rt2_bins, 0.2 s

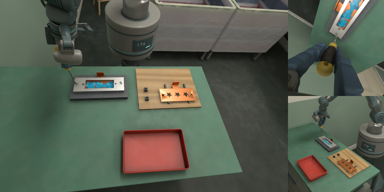R 383 -456 188, -10 -24 -97, 99 -14 -7, 29. Base. Camera 818 -426 604, -41 33 -85, 47 88 11

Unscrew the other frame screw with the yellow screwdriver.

0 126 122 128 127 128 39 254 128 128 128
